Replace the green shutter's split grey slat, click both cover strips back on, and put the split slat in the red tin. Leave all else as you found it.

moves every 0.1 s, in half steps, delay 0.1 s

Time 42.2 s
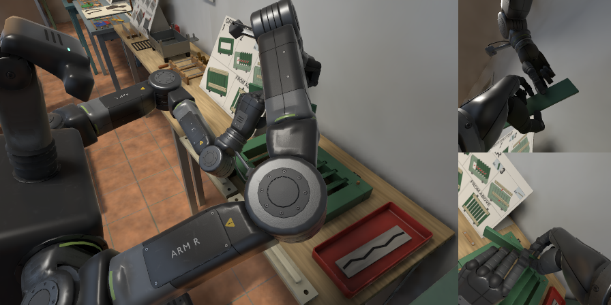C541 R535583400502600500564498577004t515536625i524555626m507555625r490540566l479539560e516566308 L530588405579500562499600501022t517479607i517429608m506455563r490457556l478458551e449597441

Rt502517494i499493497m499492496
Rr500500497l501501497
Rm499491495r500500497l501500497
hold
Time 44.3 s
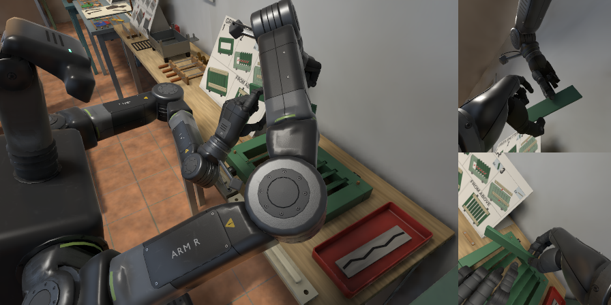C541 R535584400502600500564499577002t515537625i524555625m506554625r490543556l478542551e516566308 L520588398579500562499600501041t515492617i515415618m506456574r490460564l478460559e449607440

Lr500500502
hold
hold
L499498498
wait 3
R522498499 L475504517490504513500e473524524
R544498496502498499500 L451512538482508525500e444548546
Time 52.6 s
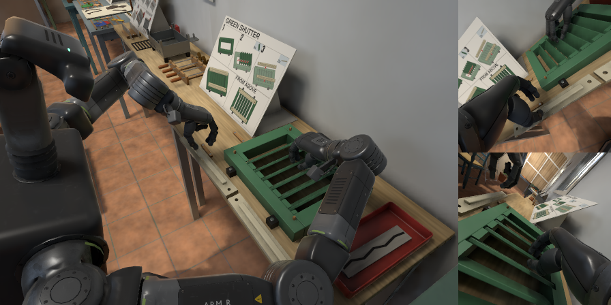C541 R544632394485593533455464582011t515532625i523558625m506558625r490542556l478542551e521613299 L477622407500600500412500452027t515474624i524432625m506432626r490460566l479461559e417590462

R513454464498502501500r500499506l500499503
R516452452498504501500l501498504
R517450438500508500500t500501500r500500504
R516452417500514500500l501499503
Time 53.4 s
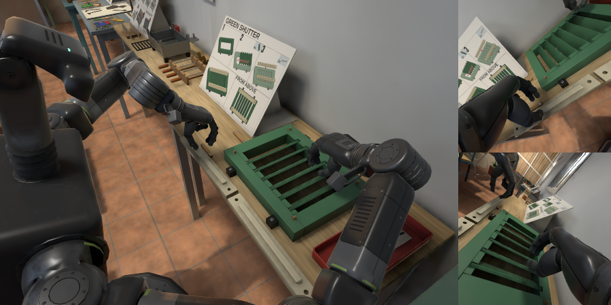C541 R550616371489593534466465587015t515531624i523562625m506562625r490540566l479539559e523609279 L477622407500600500412500452027t515474624i524432625m506432626r490460566l479461559e417590462

R515458393500524500500
R513460394498524501500
R514458392498524501500
R513458392498524501500
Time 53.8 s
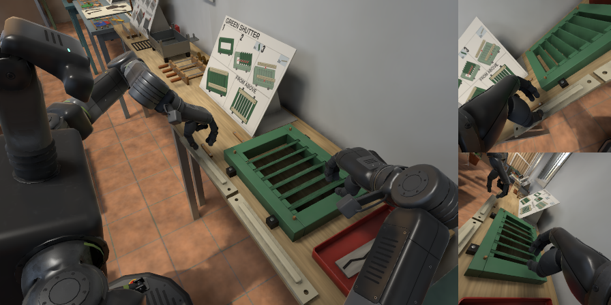C541 R554609350494594535481465592015t515531624i523562625m506562625r490540566l479539559e519606261 L477622407500600500412500452027t515474624i524432625m506432626r490460566l479461559e417590462

R513458394498524501500e466476425
R513458392498524501500
R512458401498522501500
R508472431500516500500
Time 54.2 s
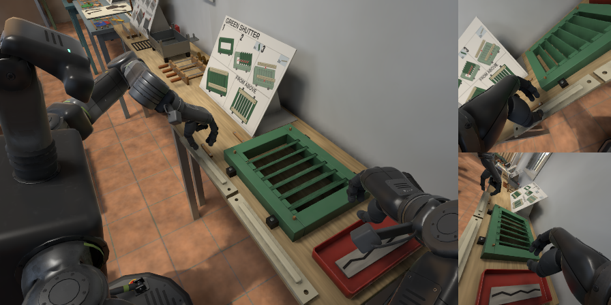C541 R557601330499594534495466594015t515531624i523562625m506562625r490540566l479539559e512602246 L477622407500600500412500452027t515474624i524432625m506432626r490460566l479461559e418590462

hold
hold
hold
L498498501
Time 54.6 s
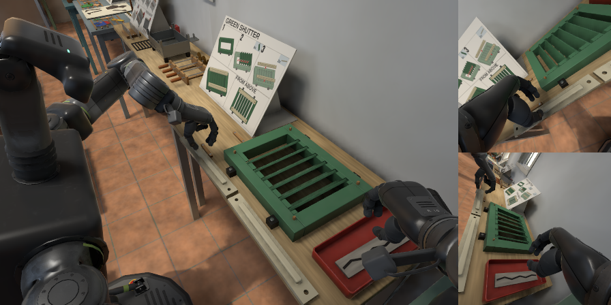C541 R558598321501594535502465594015t515531624i523562625m506562625r490540566l479539559e509601241 L477622407500600500412500452027t515474624i524432625m506432626r490460566l479461559e418590462

hold
hold
R496496502
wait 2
L498524501500496500500
L499548503500492500500
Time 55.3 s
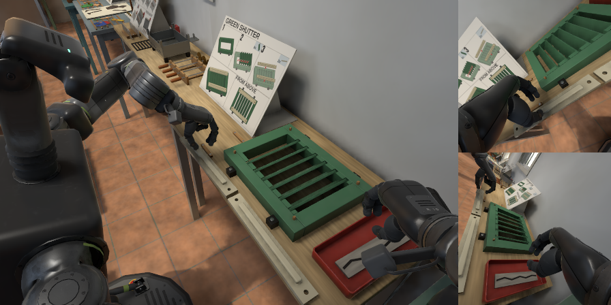C541 R558598322501594534502466594015t515531624i523562625m506562625r490540566l479539559e509601241 L477622407500600500412500452027t515474624i524432625m506432626r490460566l479461559e418590462

L499564503500492500500
L499556503
L498544501
L496532500
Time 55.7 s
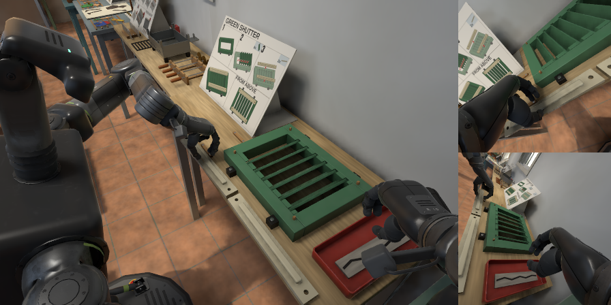C541 R558598322501594534502466594015t515531624i523562625m506562625r490540566l479539559e509601241 L478633407500600500414500448027t515474624i524432625m506432626r490460566l479461559e418596462

L498516501
L498506501
hold
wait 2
Lm501500499
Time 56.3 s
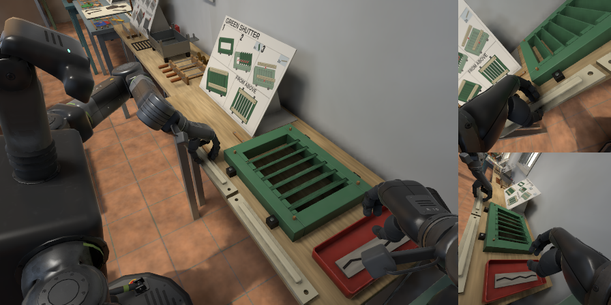C541 R558598321501594535502465594015t515531624i523562625m506562625r490540566l479539559e509601241 L478636407500600500414500448026t515474624i524432625m506433625r490460566l479461559e418598463

L496500502
L497500503m501500500
hold
Lm499499501
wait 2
Lt500497500i500504500m500504500
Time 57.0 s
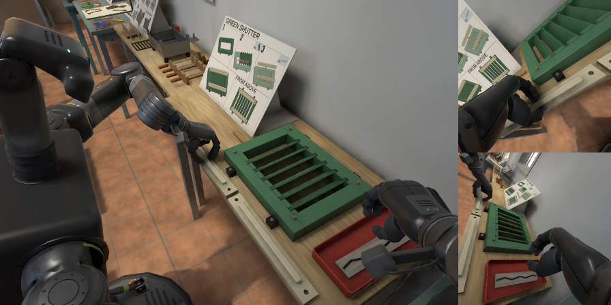C541 R558598321501594535502465594015t515531624i523562625m506562625r490540566l479539559e509601241 L478636407500600500414500448026t515474624i524432625m506433625r490460566l479461559e417599463

hold
Li500504500m500505500
Lt500497500i500504500m500505500
Li500499500m500505500
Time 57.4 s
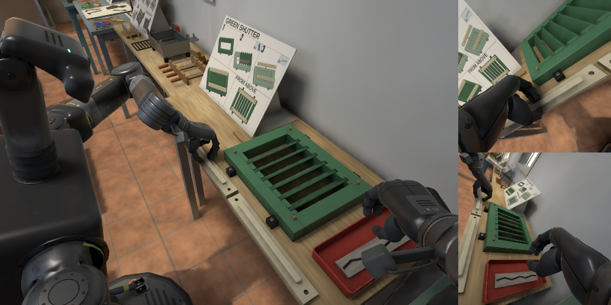C541 R558598322501594534502465594015t515531624i523562625m506562625r490540566l479539559e509601241 L478636407500600500414500448020t515471624i524436625m506437625r490460566l479461559e417599463

Lt500497501m500505500
Lt500497500m500505500
Lt500496500m500500499
Lt500497499i500502500m500502499r500500499
Lt500492498i500504499m500504498r500500497l500500498
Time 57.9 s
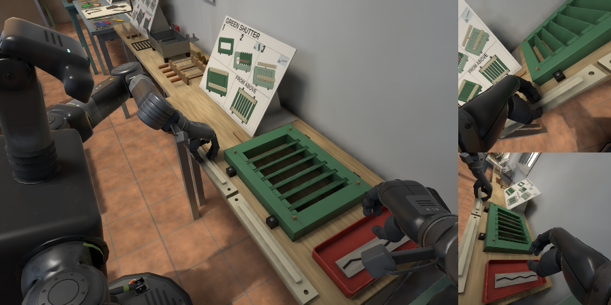C541 R558598322501594535502465594015t515531624i523562625m506562625r490540566l479539559e509601241 L478636407500600500414500448017t515469625i524435625m506441626r490460566l479461559e417598463

Lt501488496i499506498m500507497
Lr500500497l500500497
L498494501t501489497i499503500m499508497r500500497
L498486501t501489497r500500497l501499498e500486500
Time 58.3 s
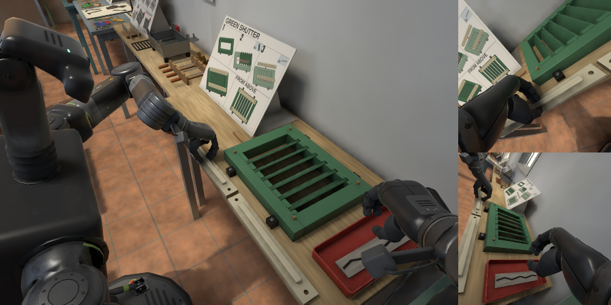C541 R558598322501594534502466594015t515531624i523562625m506562625r490540566l479539559e509601241 L478636407500600500414500448012t515467624i523440624m507441625r490460563l479461557e417599463

L498468501r500500497l501499498
L498448501i500504499m500508497r500500497l501499498
L506430498
L517420493t499489497r500499497l500500498e518442490
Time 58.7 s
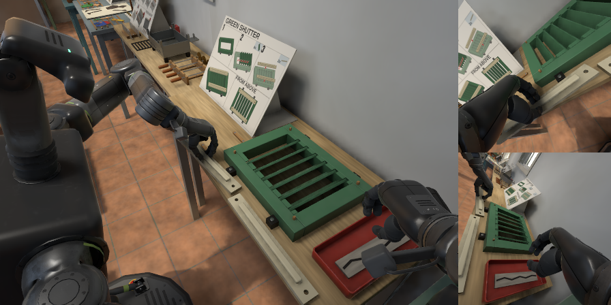C541 R558598322501594534502465594015t515531624i523562625m506562625r490540566l479539559e509601241 L478631407500600500414500448012t516467624i523439625m506441625r490460560l479460554e418595463

L542428486e533438481
L575448477500502500500l500500498e556448467
L602472469e577474456
L612486467500502500500r499499499l500499499
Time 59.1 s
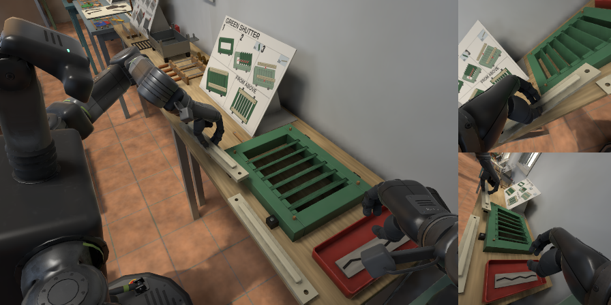C541 R558598322501594534502465594015t515531624i523562625m506562625r490540566l479539559e509601241 L485619405500600500414500449012t516467624i523440625m506442626r490459557l479459552e424585459

L614490466499502498500
L613492464499504498500
L614490466r500498499
L617492467
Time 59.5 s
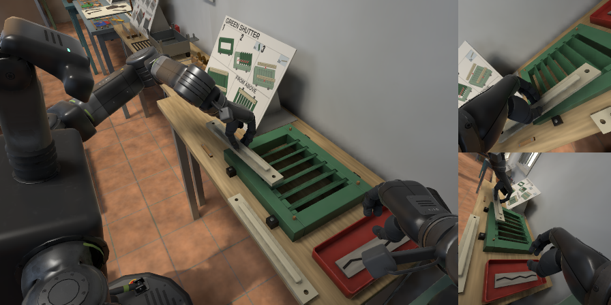C541 R558598322501594534502466594015t515531624i523562625m506562625r490540566l479539559e509601241 L507617399499600500413499450012t516467624i523440625m506442626r490458556l478459551e439583449

L618492476501502497500e564494431
L619496484e561494428
L617496500e551498432
L617498515e547506432
